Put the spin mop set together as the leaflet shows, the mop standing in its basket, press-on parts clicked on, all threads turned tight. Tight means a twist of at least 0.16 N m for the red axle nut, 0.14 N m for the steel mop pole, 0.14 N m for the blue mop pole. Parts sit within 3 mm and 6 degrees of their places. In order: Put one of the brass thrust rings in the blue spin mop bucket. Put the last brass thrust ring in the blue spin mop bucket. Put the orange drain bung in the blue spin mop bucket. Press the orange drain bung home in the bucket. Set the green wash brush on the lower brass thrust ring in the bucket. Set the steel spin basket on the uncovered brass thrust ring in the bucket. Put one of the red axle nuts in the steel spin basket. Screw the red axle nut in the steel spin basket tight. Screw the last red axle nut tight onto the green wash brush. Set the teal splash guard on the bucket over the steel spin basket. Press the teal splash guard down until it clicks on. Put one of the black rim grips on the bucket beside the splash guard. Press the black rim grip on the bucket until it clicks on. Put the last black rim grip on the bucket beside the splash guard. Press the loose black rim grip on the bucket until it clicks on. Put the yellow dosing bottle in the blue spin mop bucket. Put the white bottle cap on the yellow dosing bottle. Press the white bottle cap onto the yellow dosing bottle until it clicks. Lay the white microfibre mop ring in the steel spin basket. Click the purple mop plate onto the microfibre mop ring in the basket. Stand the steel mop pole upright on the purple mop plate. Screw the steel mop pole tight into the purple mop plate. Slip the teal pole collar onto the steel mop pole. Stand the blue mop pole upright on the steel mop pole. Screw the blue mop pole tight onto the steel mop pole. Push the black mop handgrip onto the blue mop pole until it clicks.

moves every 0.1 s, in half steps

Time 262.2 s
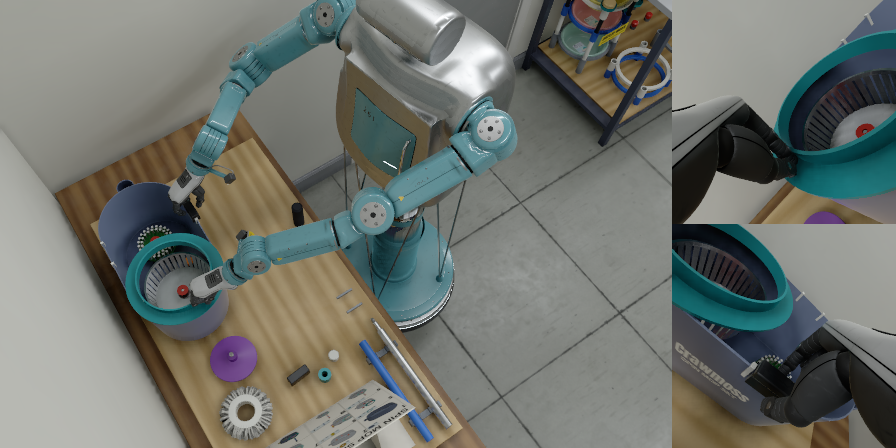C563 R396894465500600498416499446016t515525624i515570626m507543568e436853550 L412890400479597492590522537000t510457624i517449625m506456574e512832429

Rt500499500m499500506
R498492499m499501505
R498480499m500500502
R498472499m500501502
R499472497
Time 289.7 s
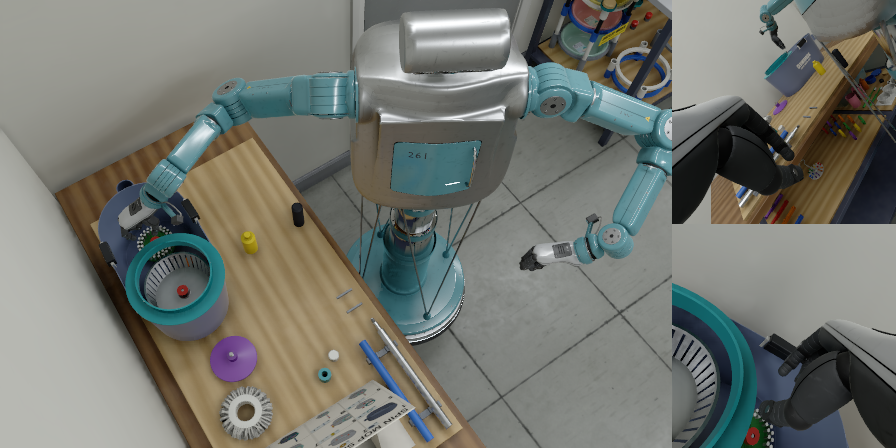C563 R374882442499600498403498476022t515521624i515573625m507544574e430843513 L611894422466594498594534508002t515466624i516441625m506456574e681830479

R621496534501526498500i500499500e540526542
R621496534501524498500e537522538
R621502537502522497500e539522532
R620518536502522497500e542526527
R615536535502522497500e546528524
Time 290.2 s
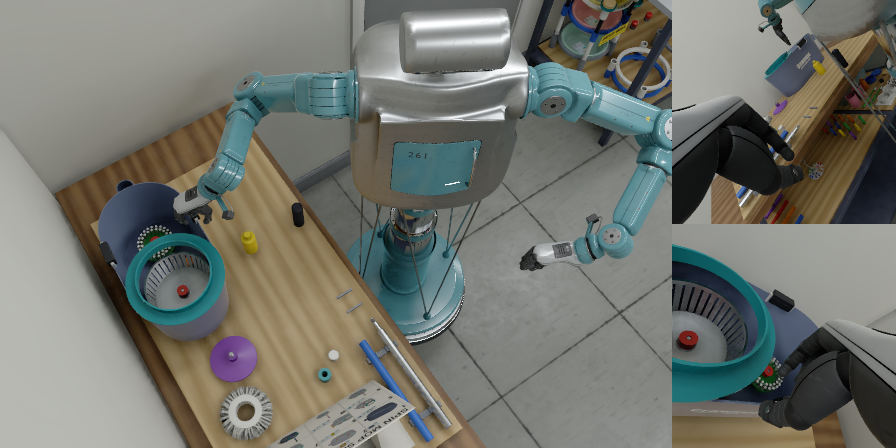C563 R406884451499600499400499498022t515521624i515572625m507544574e441850523 L611894422467594498594534508002t515466624i516441625m506456574e681830479

R603560532502520497500e550532522
R591580529501518498500e554532520
R574594526501516498500e555528518
R560594521501512498500e551524513
R547580516501510498500
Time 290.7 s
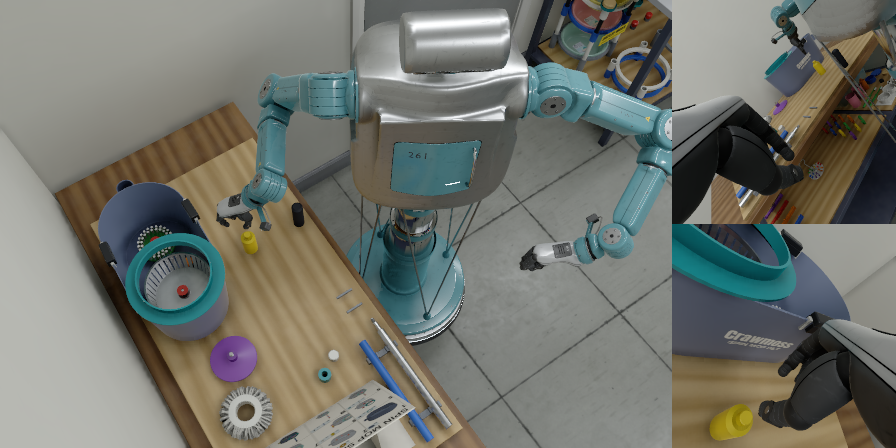C563 R426905458499600500401499513022t515521624i515572625m507544574e455857528 L611894422467594498594534508002t515466624i516441625m506456574e681830479

R533562511501508498500
R517534506
hold
hold
R500500500
R501504498
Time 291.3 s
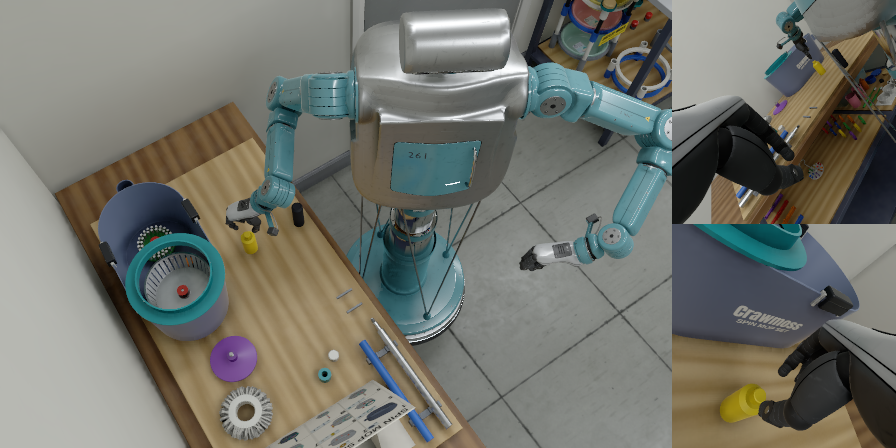C563 R429911459500600500401500515022t515521624i515572625m507544574e460860529 L611894422466594498594534508002t515466624i516441625m506456574e681830479

R502522501
R502540501t500502500i500498500
R500544500t500503500i500496500
R500538500t500502500i500499500e502504497
R500522500t500503499i500496499
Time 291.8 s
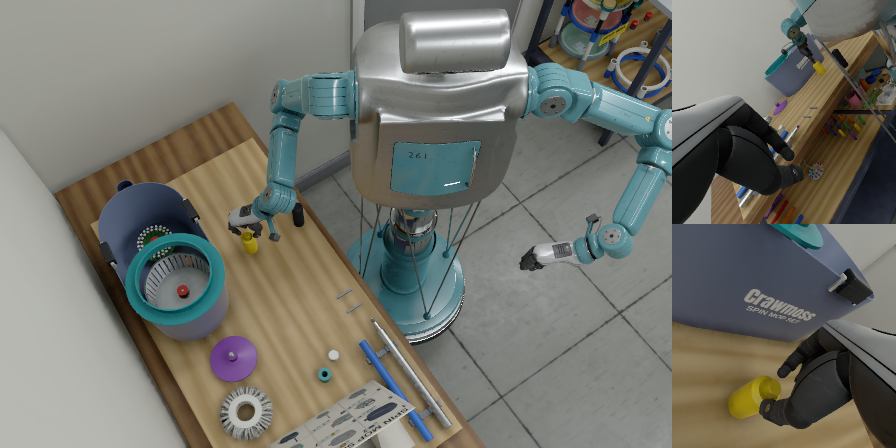C563 R430920459500600500401500515018t515523624i515570625m507544574e462862528 L611894422466594498594534508002t515466624i516441625m506456574e681830479

Rt500500501i500501500
Rt500500501
hold
Rt500503500i500498500
Rt500507499i500495500
hold
Rt500506500i500495500
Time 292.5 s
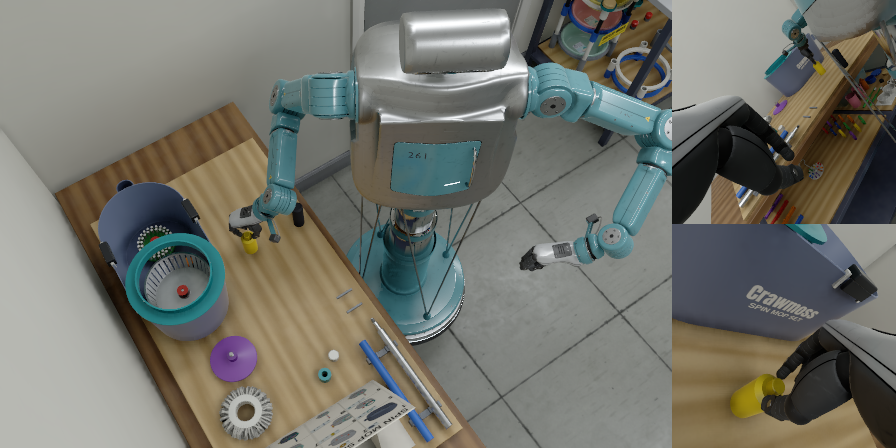C563 R430921459500600500401500515012t515528624i515567625m507544574e461861528 L611894422466594498594534508002t515466624i516441625m506456574e681830479

Ri500495500
Rt500503500i500495500
Rt500505500i501495500
Rt500505500i501494500
Rt500503499i501496499
R500502500t500507497i501492497m500500498
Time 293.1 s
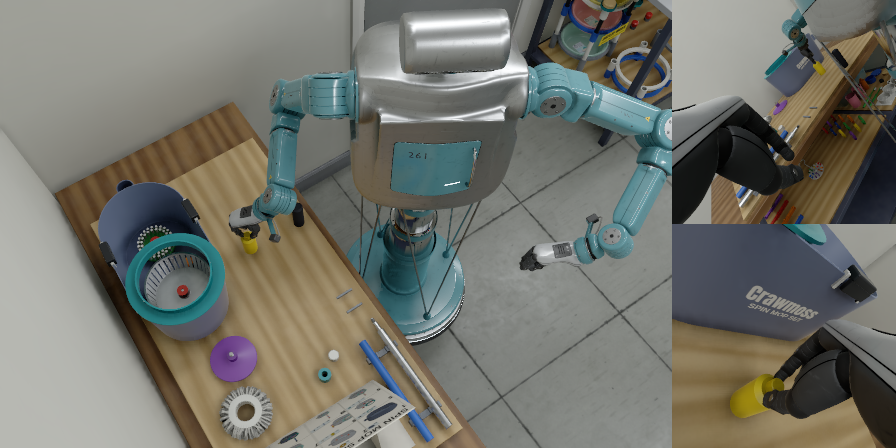C563 R430921459500600500401500515006t515532625i516562626m507544574e461861528 L611894422466594498594534508002t515466624i516441625m506456574e681830479

Rt501512495i502487495m500500497
Rt501514495
Rt501514496m500500497
Ri502487496m500500497
Rm500500497
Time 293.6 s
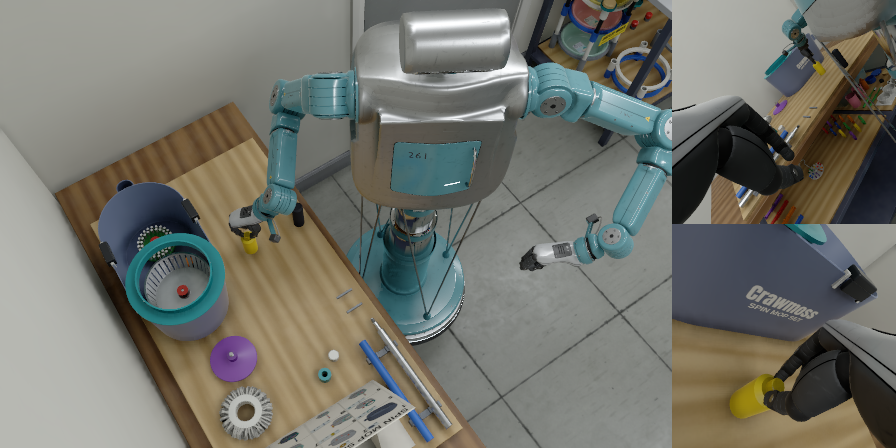C563 R430921459499600500401499515004t515533624i516561625m507544570e461861528 L611894422466594498594534508002t515466624i516441625m506456574e681830479

Rt501513496m500500497
hold
R500498500m500500497
R500478500
R498454503m500500497
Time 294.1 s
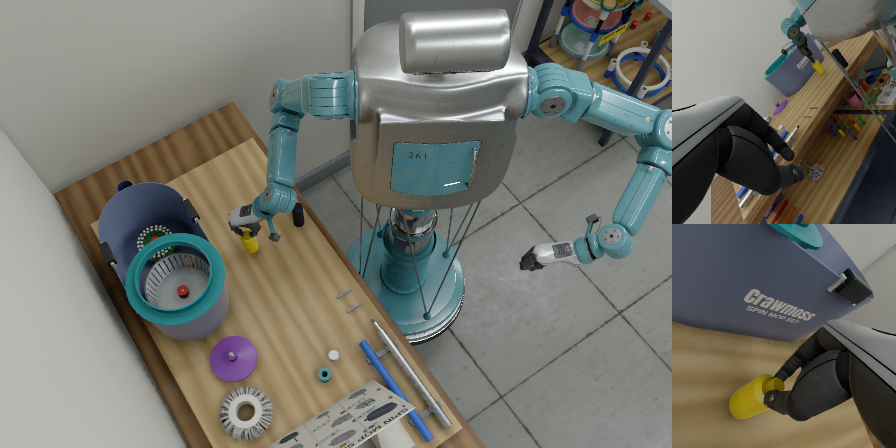C563 R430918460500600500401500515004t515533624i516561626m507544566e461861528 L611894422466594498594534508002t515466624i516441625m506456574e681830479

R489438510500502500500
R478432517500504500500m500500497e483478515
R460426529500508500500e479470522
R445420541500512500500e481466526
R440416550500514500500e485464528
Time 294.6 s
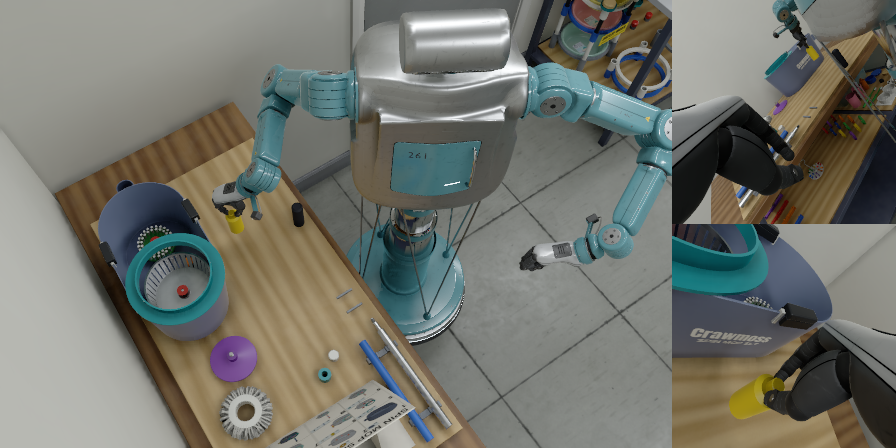C563 R420898467500600500402500522004t515533624i516561626m507544563e457855533 L611894422466594498594534508002t515466624i516441625m506456574e681830479

R439414551500514500500
R437416550502514501500
R436416549502512501500
R431416546502508501500e478468512
R425420540500502500500e471464508
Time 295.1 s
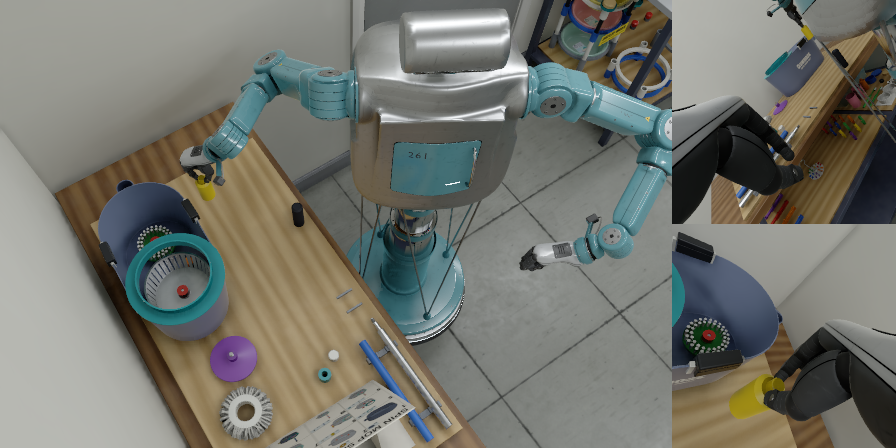C563 R403875480500600500405500531004t515533624i516561626m507544563e453846538 L611894422466594498594534508002t515466624i516441625m506456574e681830479

R414430524500488500500e466462505
R402442509501472503500e468478491
R392456502501460503500e472500477
R387472502501454503500e474510470
R386490508501450503500e475512465
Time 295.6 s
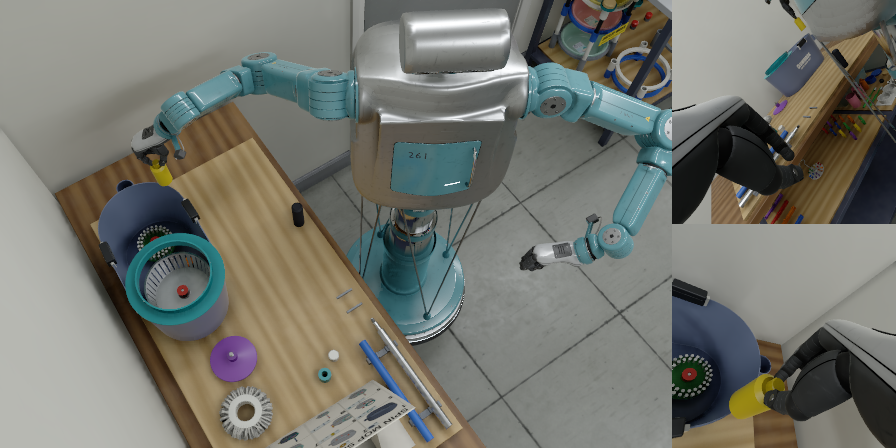C563 R375863482500600500400500501004t515533624i516561626m507544563e445842534 L611894422466594498594534508002t515466624i516441625m506456574e681830479

R384504514501446503500e470502469
R387514518499446502500
R393518520499450502500
R418532517501462503500
R449542510501476503500
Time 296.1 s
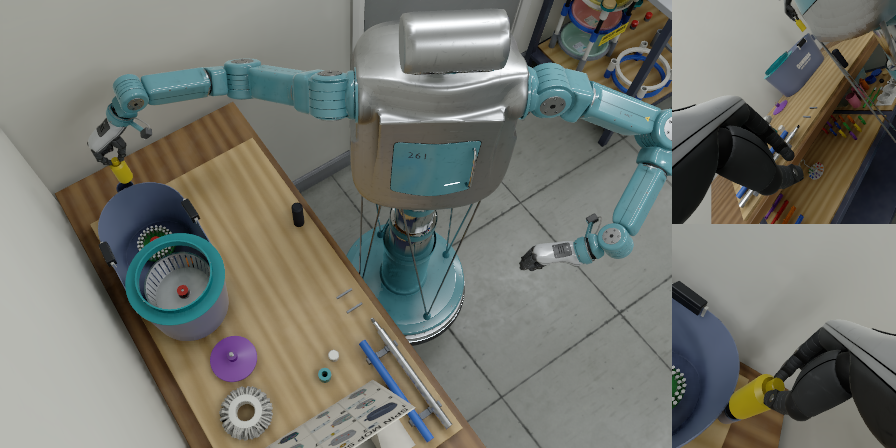C563 R349868487501600500409500460004t515533624i516561626m507544563e435838527 L611894422466594498594534508002t515466624i516441625m506456574e681830479

R476532504501488503500
R492514502
hold
hold
Rt502512496m500501500
hold
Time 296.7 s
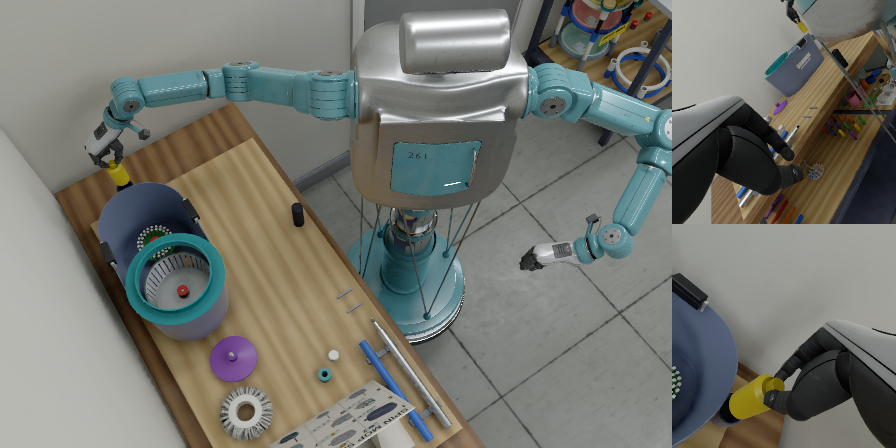C563 R347871487499600500410499457004t516533624i516561626m507544563e434838525 L611894422466594498594534508002t515466624i516441625m506456574e681830479

R500512500499500502500
R499530502500500504500
R499540502500500504500
R499540502498500503500
R499536502
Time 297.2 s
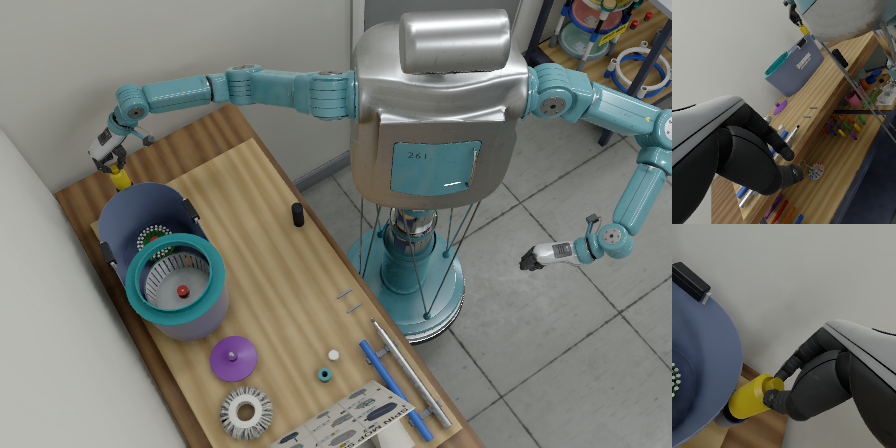C563 R347878487497600499410497456005t516533624i516561626m507545563e436842525 L611894422466594498594534508002t515466624i516441625m506456574e681830479

R501532503
R500530500
R500532500
R500532500
R500532500
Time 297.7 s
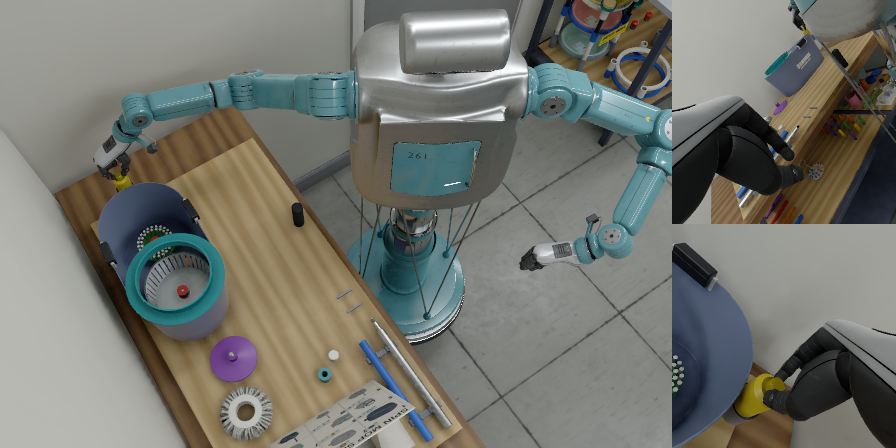C563 R347887487497600499410496457005t516533624i516561626m507545563e437845523 L611894422466594498594534508002t515466624i516441625m506456574e681830479

R500524500
hold
R500502500
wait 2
Rt500506499i501493498
Rt500499500i500499500
Ri500501500
Rt500498500i500502500
Rt500498500i500502500
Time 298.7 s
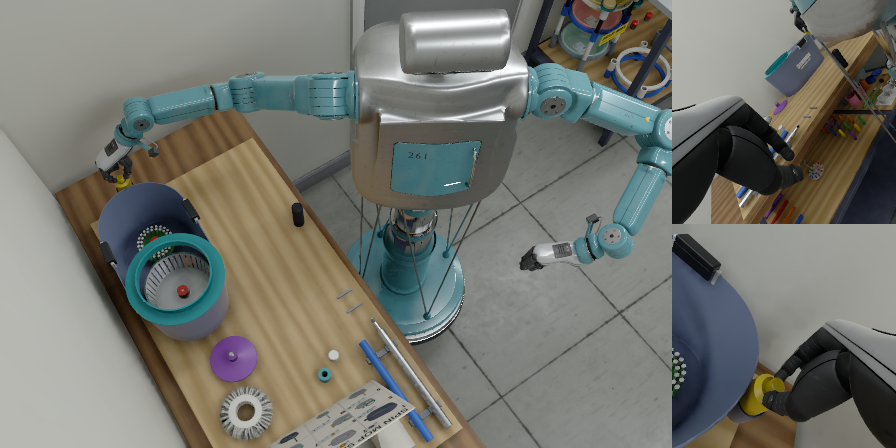C563 R347890487496600499410496457008t516531624i516563626m507545563e437846523 L611894422466594498594534508002t515466624i516441625m506456574e681830479

Rt500497500i500503500
Rt500492500i500508500m500498503
Rt499492500m500498505
Rt499496500i499504499m499498508
Rm499500506
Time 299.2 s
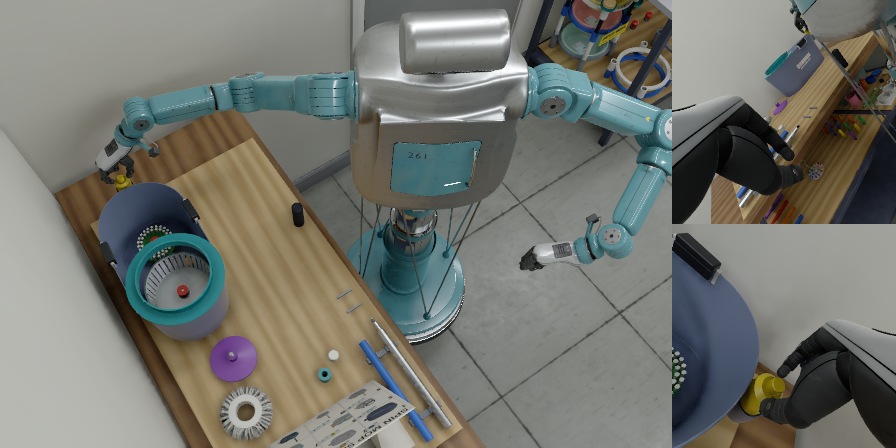C563 R347890487497600499410496457017t515524624i515570625m506543569e437846523 L611894422466594498594534508002t515466624i516441625m506456574e681830479

Ri500499500m499501506
Rm500500502
Rm500500502
Rm500500502
R503488495t500494500i500506500
R509466489
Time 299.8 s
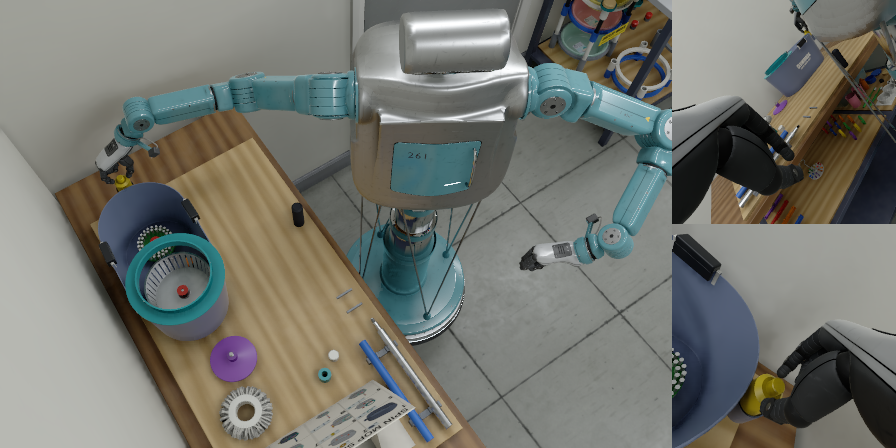C563 R347889487496600499410496457018t515523624i516570626m506543574e437846523 L611894422466594498594534508002t515466624i516441625m506456574e681830479

R523454472500496500500
R541454443500494500500
R555456421501492498500
R563456412501492498500
R567458410501492498500
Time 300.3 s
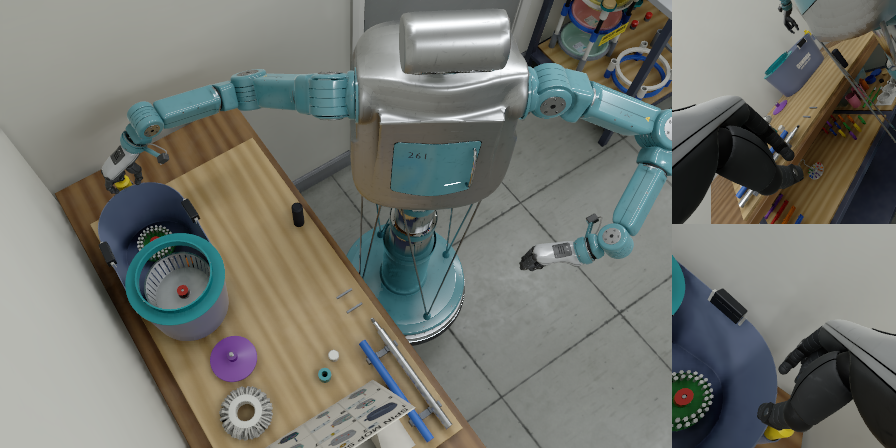C563 R358877471497600499412497452026t515518624i515575626m506543574e438846524 L611894422467594498594534508002t515466624i516441625m506456574e681830479

R569460409500490500500
R575464412498490499500
R580472416499490497500
R586480420499490497500e489498484
R591486423499490497500e491498485
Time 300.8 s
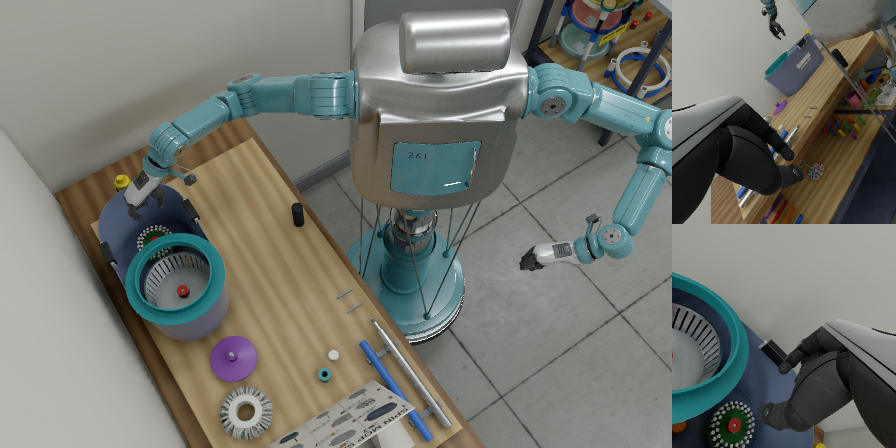C563 R379869448497600499417497445026t515518624i515575626m506543574e436847520 L611894422467594498594534508002t515466624i516441625m506456574e681830479

R596494431501490498500
R600502436501488498500
R603508438499488497500
R604512440499490497500
R604516440499492497500e485502467
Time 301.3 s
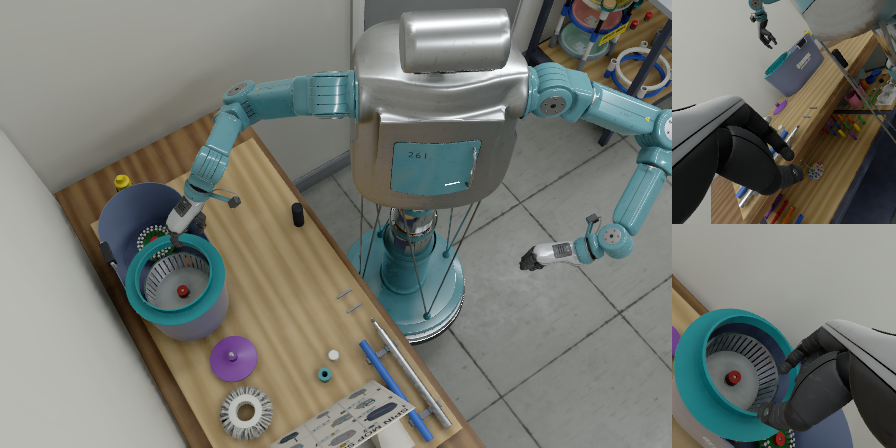C563 R406869431498600499422498437026t515518624i515575626m506543574e435849514 L611894422467594498594534508002t515466624i516441625m506456574e681830479

R603522442500494500500
R600528443500496500500
R600534443
R599540442499502497500
R596546442499506497500
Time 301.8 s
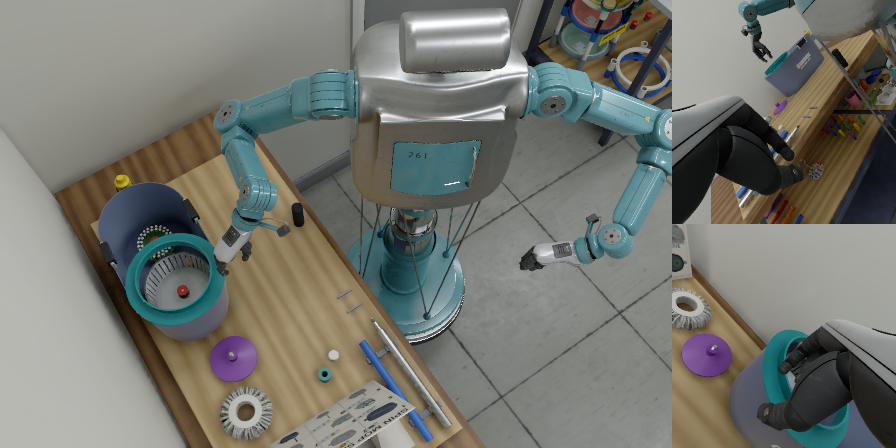C563 R434877415498600499424498435026t515518624i515575626m506543574e431850499 L611894422467594498594533508002t515466624i516441625m506456574e681830479

R592554445501510498500
R589562445501514498500
R589568445499518497500
R585572448499520497500
R583574448501522498500
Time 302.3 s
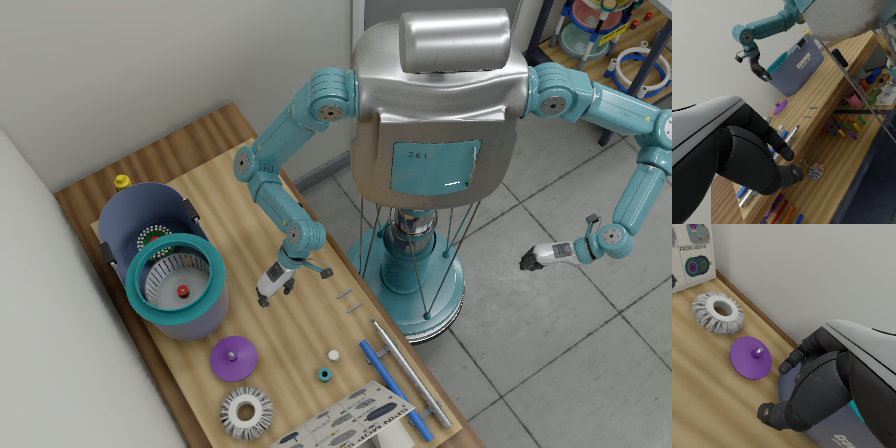C563 R457894401499600500415499448026t515518624i515576626m506543574e444864476 L611894422467594498594533508002t515466624i516441625m506456574e681830479

R580578449501524498500
R577580449498524499500
R574580450498524499500
R573576452500524500500e588514444
R572574453500524500500e586504443
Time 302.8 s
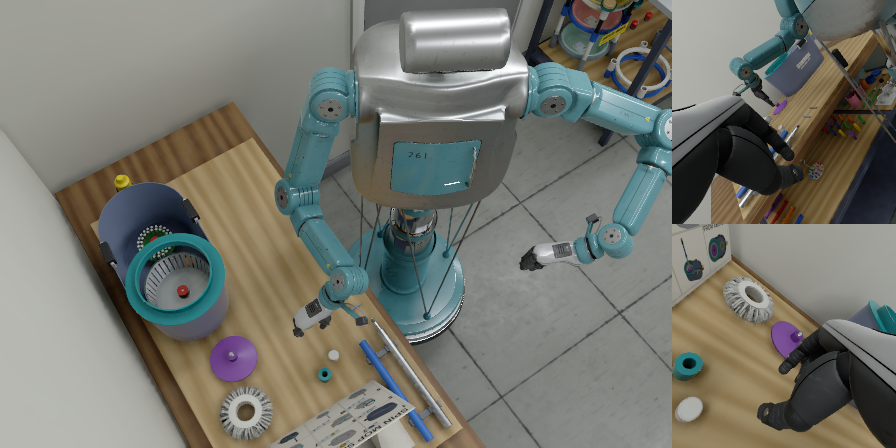C563 R478915387499600500405500468026t515518624i515576626m506543574e470873460 L611894422467594498594533508002t515466624i516441625m506456574e681830479

R562564459498520499500
R549552467498516499500
R530534479498510499500
R513514491
R501502498500502500500
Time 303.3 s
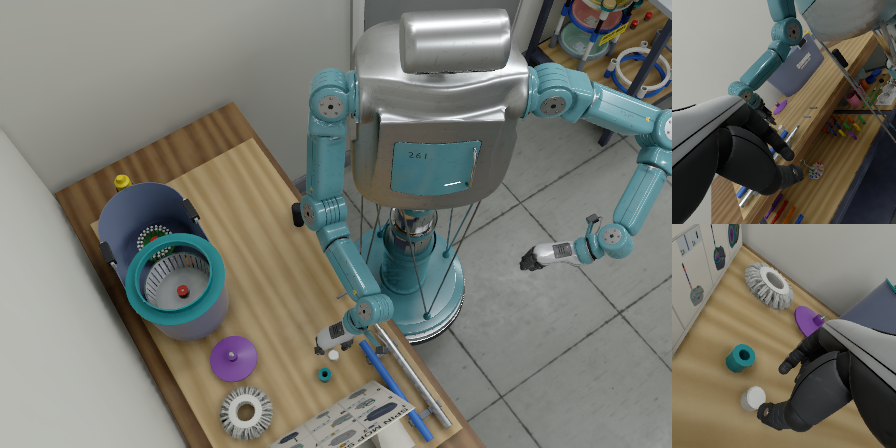C563 R489926379500600500402500480026t515518624i515576626m506543574e484871451 L611894422467594498594534508002t515466624i516441625m506456574e681830479

R499500502
hold
R499512502
R498532503
R501542503
